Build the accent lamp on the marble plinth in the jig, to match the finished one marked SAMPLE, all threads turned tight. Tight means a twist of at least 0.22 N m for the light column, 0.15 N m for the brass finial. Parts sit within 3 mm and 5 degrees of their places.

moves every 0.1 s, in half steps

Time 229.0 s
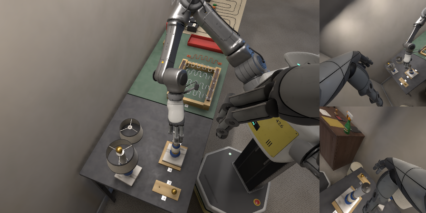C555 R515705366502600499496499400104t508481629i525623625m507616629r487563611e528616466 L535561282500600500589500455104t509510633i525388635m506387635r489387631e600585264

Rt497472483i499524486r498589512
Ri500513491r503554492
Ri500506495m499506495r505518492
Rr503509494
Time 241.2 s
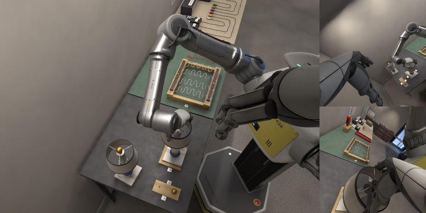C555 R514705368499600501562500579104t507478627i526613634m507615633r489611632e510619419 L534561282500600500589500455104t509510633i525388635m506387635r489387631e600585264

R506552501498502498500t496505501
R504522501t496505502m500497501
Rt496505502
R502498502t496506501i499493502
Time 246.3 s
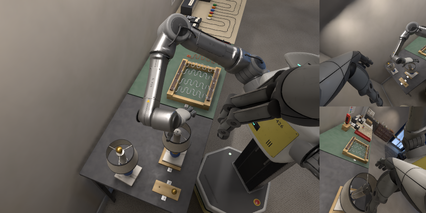C555 R515704368501600499562500578104t506467619i525632622m507632622r489632618e509619421 L535561282500600500589500455104t509510633i525388635m506387635r489387631e600585264

R500500502t500500502
Rt500500502
Rt500502503i500498503m500499501r500499501
Rt501509505i500492507m500495504r498479506
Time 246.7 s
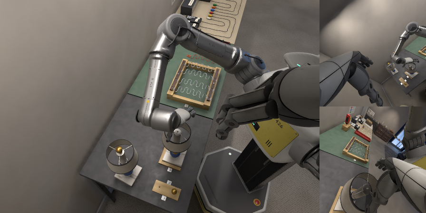C555 R515704368502600499562499578104t506469623i525632622m507632623r489632618e509619421 L535561282500600500589500455104t509510633i525388635m506387635r489387631e600585264

Rt502515508i501488510m500488509r498433496
Rt502518508i501483510m500484511r499421469
Rm500486508r502443451
Rr502478463
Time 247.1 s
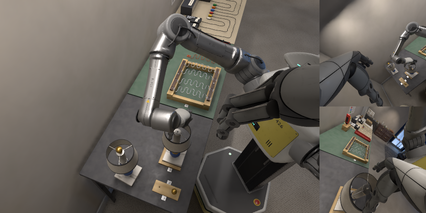C555 R515704368502600499562499578104t508488632i526614634m507616634r488549591e509619421 L535561282500600500589500455104t509510633i525388635m506387635r489387631e600585264

hold
Rr501499493
R506498497500496500500t501504501i500496501m500498500
R514490477500480500500t501508501i500492501m500494500
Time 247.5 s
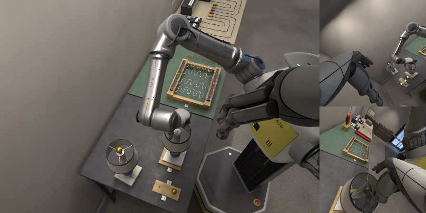C555 R515704368502600499562499578104t509490633i526612635m507613635r489544573e509619421 L535561282500600500589500455104t509510633i525388635m506387635r489387631e600585264

R521482453500462500500t502510500i500490500m500491500
R529476431500448502500t502510500i500490500m500490500
R535478418500440502500t502510500i500490500m500490500
R533486418500436500500t502510500i500490500m500490500e521488400
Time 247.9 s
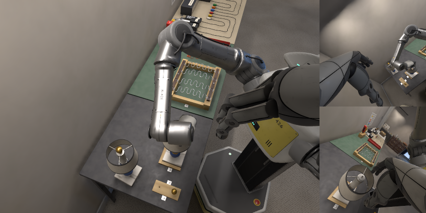C555 R519700357501600500536499593082t511502634i526599635m507602635r490544572e512617405 L535561282500600499589500455104t509510633i525388635m506387635r489387631e600585264

R526496424500434500500t502511500i500490500m500489500
R517512429498434502500t502511500i500490500m500489500
R510526435498434502500t501504500i500495500m500494500
R500544439498434500500t500503500i500496500m500495500
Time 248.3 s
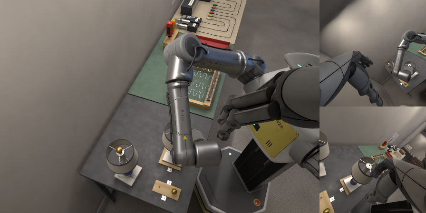C555 R524702338501600501482499598054t513516634i526586636m507588635r490544572e516617387 L535561282500600500589500455104t509510633i525388635m506387635r489387631e600585264

R495558442498434500500t499500500m500499500e509526439
R488572447498434502500t500505500i499496500m500497500r500500498
R483582452496434503500t500501500i500499500r500499499
R480590459496436501500t500503500i500498500
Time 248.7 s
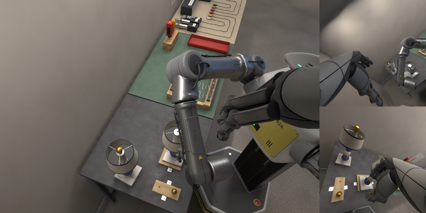C555 R522717326501600502438499578049t513518634i525583636m507585635r490544571e518624375 L535561282500600500589500455104t509510633i525388635m506387635r489387631e600585264

R479592465496436501500t500499500i500501500r500500501
R478594472496434501500
R479596478496434503500
R481598485496434503500
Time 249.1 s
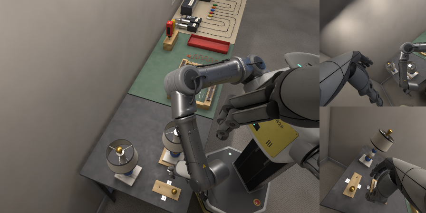C555 R518737319500600501409500541050t513518634i525583636m507584635r490544572e516634370 L535561282500600500589500455104t509510633i525388635m506387635r489387631e600585264

R482598491498434500500e485548497
R483598495498434500500e484546501
R482596500496436501500e481550508
R487584505496446499500e482544512
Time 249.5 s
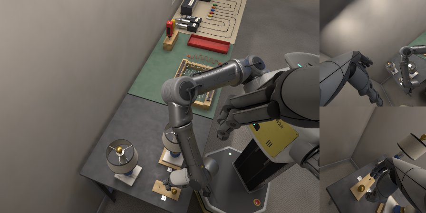C555 R514758316500600501400500493050t513518634i525583636m507584635r490544572e513644369 L535561282500600500589500455104t509510633i525388635m506387635r489387631e600585264

R489564506498458498500e486536511
R495534505498476500500e491526506
R499512504
hold
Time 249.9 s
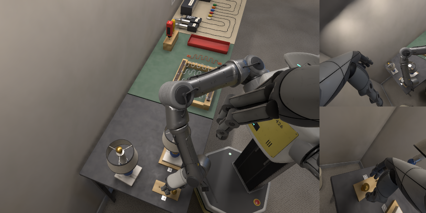C555 R512767316500600501404500473050t513518634i525583636m507584635r490544572e511649370 L535561282500600500589500455104t509510633i525388635m506387635r489387631e600585264

hold
hold
hold
hold
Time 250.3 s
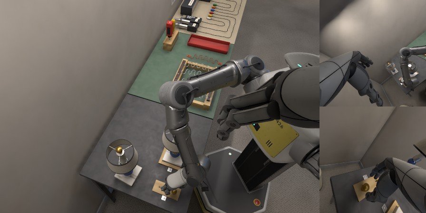C555 R512767316500600500404500474050t513518634i525583636m507584635r490544572e511649370 L535561282500600500589500455104t509510633i525388635m506387635r489387631e600585264

hold
hold
R502518502t500503500i500496500m500497500
R502538502t501507500i500493500m500493500
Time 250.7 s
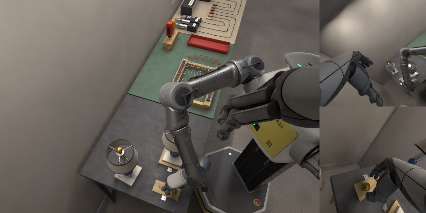C555 R512769316500600500404500474049t513518634i525583636m507583635r490544572e511650370 L535561282500600500589500455104t509510633i525388635m506387635r489387631e600585264

R500546502t502509500i500490500m500491500
R500538502t502511500i500489500m500490500e491546506
R503522504t502510500i500489500m500489500
Rt501509500i500494499m500493500
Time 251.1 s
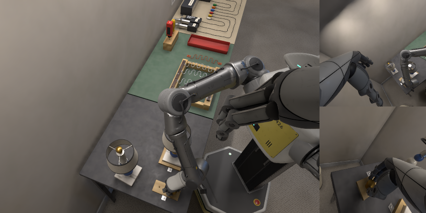C555 R512777316500600500404500474024t515530634i526569636m507571635r490544572e510659370 L535561282500600500589500455104t509510633i525388635m506387635r489387631e599585264

Rt500498500i500498500m500495500
R502500502t500501499i500497499m500499499
Rt501508498i499494499m500497499r500500498
Rt501515496i499492498m500495498r500500497
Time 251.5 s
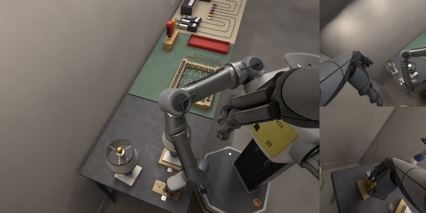C555 R512777316500600500404500474021t515530634i526567636m507568635r490544571e510659369 L535561282500600500589500455104t509510633i525388635m506387635r489387631e600585264

Rt501516496i499492498m500494498r500500497
Rt501516496i499491497m500493497r500500497
Rt501515496r500500497
Rt501515496r500500497
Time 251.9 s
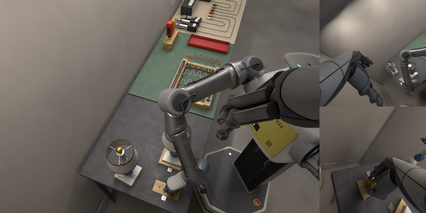C555 R512777316500600500404500474020t515531634i526567635m507567635r490544566e510659369 L535561282500600500589500455104t509510633i525388635m506387635r489387631e600585264

Rt501515496r500500497
Rt501515496r500501497
R500492502t501515496r500501497
R500468502t501515496r500501497
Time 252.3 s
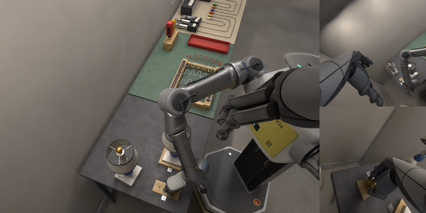C555 R512777316500600500404500474020t515531634i526567635m507567635r490545563e510659370 L535561282500600500589500455104t509510633i525388635m506387635r489387631e600585264

R503438504t501516496
R505414505498494500500t502516496r499501498
R510404510500488500500t502516496
R514396518500478500500t502515496r500501499
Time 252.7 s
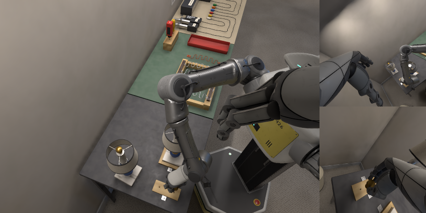C555 R514758318500600500405500468020t515531634i526567635m507567635r489546560e510645374 L535561282500600500589500455104t509510633i525388635m506387635r489387631e600585264

R518392521500470500500t502515496
R521390524500466500500t502515496r500501500e514398560
R523390524500466500500t502516496e521398565
R521390524500466498500t502516496e527404574
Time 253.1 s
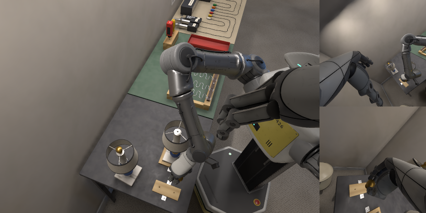C555 R518735322499600499416499446020t515531634i526567635m507567635r489547560e513623386 L535561282500600500589500455104t509510633i525388635m506387635r489387631e600585264

R521392526502466498500
R519394535502466498500
R515396546500468498500
R512404559500472498500e543432616
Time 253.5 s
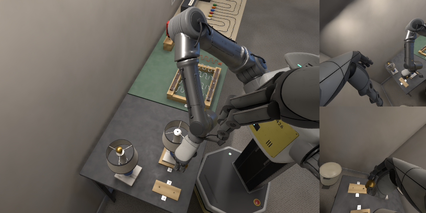C555 R521713330500600499431499427020t515531634i526567635m507567635r489547560e520605406 L535561282500600500589500455104t509510633i525388635m506387635r489387631e600585264

R506410570500474500500e547444625
R500426584500476500500e541468639
R493446597500478498500e535496648
R482474605502482498500e521528651
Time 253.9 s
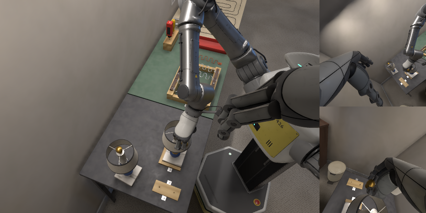C555 R521700345499600499443499418020t515531634i526567635m507567635r489547560e529597435 L535561282500600500589500455104t509510633i525388635m506387635r489387631e600585264

R474496607502486498500e508564653
R473508593502490498500e505574631
R479512571500492498500e507566600
R492508540e505540556
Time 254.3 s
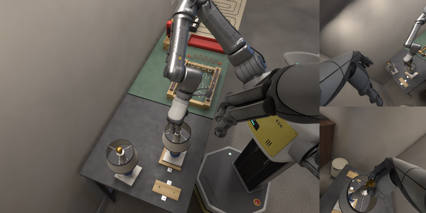C555 R515700364500600499450499413020t515531634i526567635m507567635r489547560e531609463 L534561283500600499589499455104t509510633i525388635m506387635r489387631e599585264

Re500516518
R504498497502500500500
hold
hold
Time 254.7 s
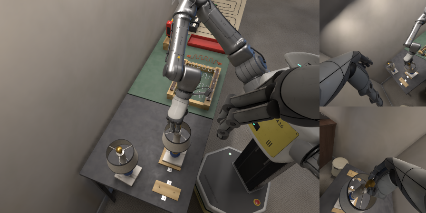C555 R515701366500600500451500413020t515531634i526567635m507567635r489547560e531611465 L535561282500600500589500455104t509510633i525388635m506387635r489387631e599585264

hold
hold
hold
hold
hold
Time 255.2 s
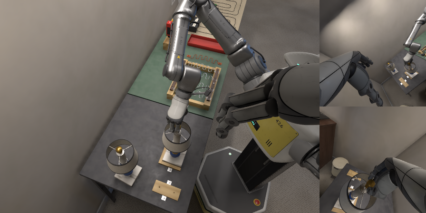C555 R515701366500600500451500413020t515531634i526567635m507567635r489547560e531611465 L535561283500600500589500455104t509510633i525388635m506387635r489387631e599585264

hold
R504498499504500499500
R504500499506500497500
R504506499
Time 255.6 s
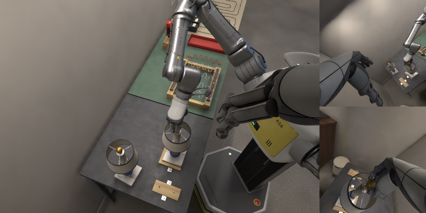C555 R515701366502600502451503413020t515531634i526567635m507567635r489547560e530611464 L535561282500600500589500455104t509510633i525388635m506387635r489387631e599585264

R502510500
R502512500
R502510500
R504510501
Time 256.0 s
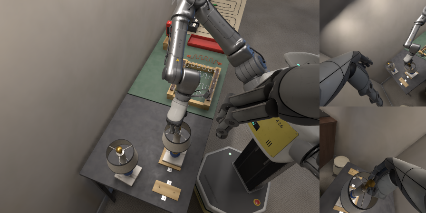C555 R515704366502600502451503413020t515531634i526567635m507567635r489547560e529611463 L535561282500600500589500455104t509510633i525388635m506387635r489387631e599585264

R504508501
R502506500
R502502500
Rt503516495m499495498
hold
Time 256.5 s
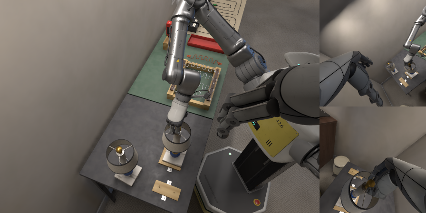C555 R515705366502600502451502413020t515531634i526567635m507567635r489547560e529612463 L535561283500600499589500455104t509510633i525388635m506387635r489387631e599585264

R502502502502506500500
R504502501502530500500e491498483
R504502501502558500500e478502472
R502502502500576500500
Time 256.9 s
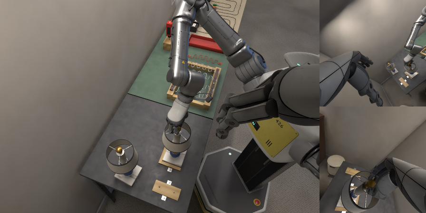C555 R515705366503600502434504425019t516532634i527567635m506567635r489547560e527611460 L535561282500600499589500455104t509510633i525388635m506387635r489387631e599585264

R502502500500592502500
R502502500502604502500
R502502500502610502500i497490497e476464366
R502502500502610502500
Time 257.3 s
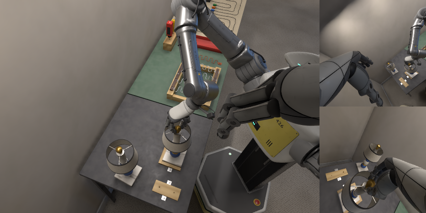C555 R515705366504600499401504488019t515532634i526567635m506567635r489547560e523605440 L535561282500600500589500455104t509510633i525388635m506387635r489387631e599585264

R502502500502610502500e484484375
R504502501502610502500
R504502501502610500500e486506409
R502502502502610500500
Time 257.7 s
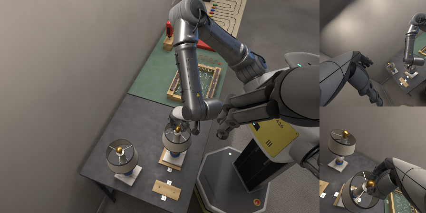C555 R515705366502600497422503563020t515532634i525568635m506567635r489547560e521603418 L535561282500600500589500455104t509510633i525388635m506387635r489387631e599585264

R502502502502610500500
R502502502502608498500e481526465
R502502502500608498500
R504502499500610500500
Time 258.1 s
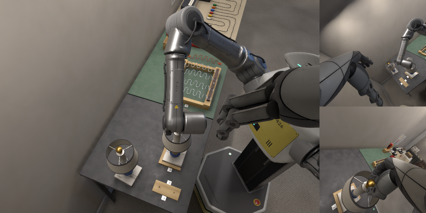C555 R515705366500600497481503598020t515532634i525568636m506567635r489547560e517607411 L535561282500600500589500455104t509510633i525388635m506387635r489387631e600585264

R502502500500610500500e480528510
R502502500500610498500
R502502502498610498500e485522540
R502502500498610498500e481532561
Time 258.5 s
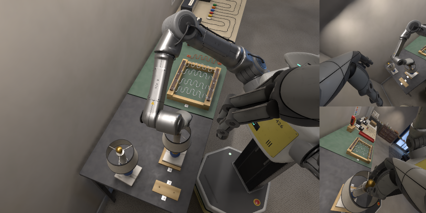C555 R515705366498600499565503576020t515532634i526568636m506567635r489547560e514611416 L535561282500600500589500455104t509510633i525388635m506387635r489387631e600585264

R502502500498610500500
R500502500498610500500e488534586
R502502500498610498500e494536597
R500502500498612498500
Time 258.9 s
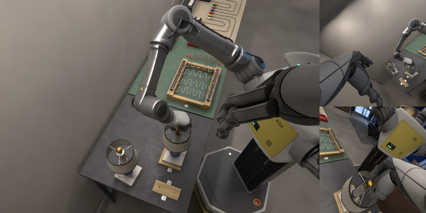C555 R515705366496600501599503516020t515532634i526568636m506567634r489547560e512617433 L535561282500600500589500455104t509510633i525388635m506387635r489387631e600585264

R500502500498610500500e518524602
R500502500498610500500
R500502502496610501500e534518599
R500502502498610500500e538514590
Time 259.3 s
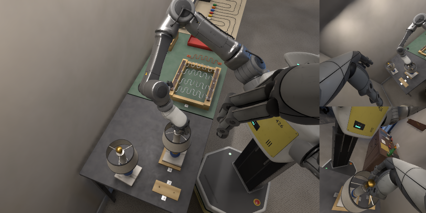C555 R515705366498600503574504433020t515531634i525567635m506567634r489547560e517620453 L535561283500600500589500455104t509510633i525388635m506387635r489387631e600585264

R500502502498610500500e539508576
R500502502496600501500e537500556
R500500502496562501500
hold
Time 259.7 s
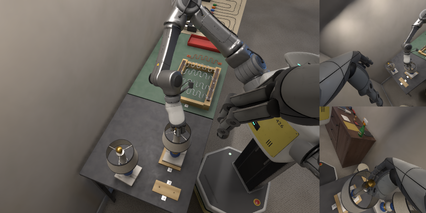C555 R515705366500600503517503402020t515532634i525568636m506567635r489547560e525619465 L535561283500600500589500455104t509510633i525388635m506387635r489387631e599585264

R502502500
hold
Rt501511497i499493498m500497499
Rt500503500i500498500m500499500
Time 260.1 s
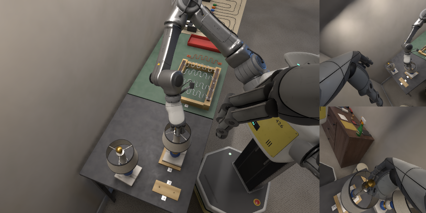C555 R515705366500600503516503401020t515531634i526568636m506567635r489547560e525619465 L535561283500600500589500455104t509510633i525388635m506387635r489387631e599585264

R502502500500498500500t500499500i500501500m500501500
R502502502500496500500
R502502502500486500500i500501500m500501500
R502500502500452500500t500499500i500501500m500501500
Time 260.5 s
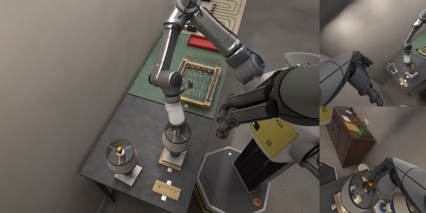C555 R515705366500600503521503402023t515530634i526569636m506569635r489547560e524620465 L535561282500600500589500455104t509510633i525388635m506387635r489387631e599585264

R502500502500416500500t499497500i500503500m500504500
R502500500500398500500t499495500i499507499m500507500r500498504
R502498500500394500500m501507500r500499505
R504498499502394500500t500499500i500503500m501503500r500499506
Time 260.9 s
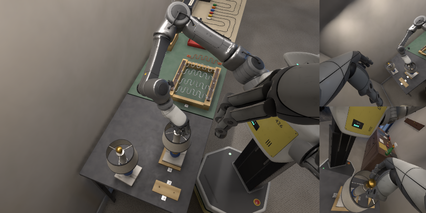C555 R515705366497600501583503445035t514525634i525576635m507576635r489545564e514629457 L534561283500600499589500455104t509510633i525388635m506387635r489387631e599585264

R504498499502394500500r500499506
R504498497502394500500r500499505e459508404
R504498499502394500500r500499504
R504498499502394502500
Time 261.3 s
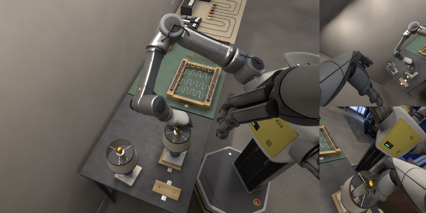C555 R515705366498600498598502519034t515526634i526576636m507576635r489544571e507631440 L535561282500600500589500455104t509510633i525388635m506387635r489387631e600585264

R502498500502394502500e483494414
R502498500502394502500
R502498500503396504500
R502498500503396504500e501484441
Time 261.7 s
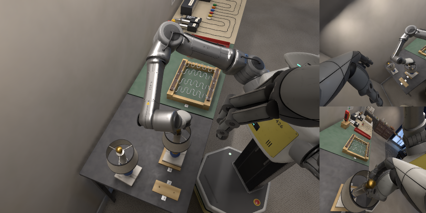C555 R515705366499600497564503577034t515526634i526576636m507576635r489544571e504630425 L535561282500600500589500455104t509510633i525388635m506387635r489387631e600585264

R502496500501394504500e508470449
R502496502500394502500e518454458
R500496502500394502500
R500498502501394504500e517470491
